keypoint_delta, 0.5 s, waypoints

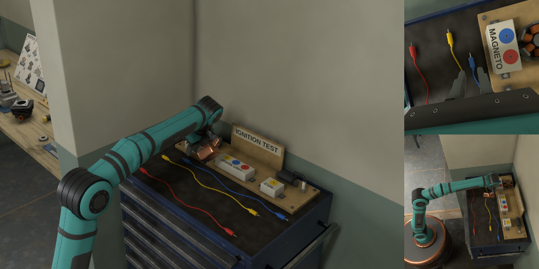R -28 921 1449, -27 93 27, 71 0 71, 26. Camera 991, 1 50 86, 100 -1 0

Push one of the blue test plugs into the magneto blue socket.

R485541516
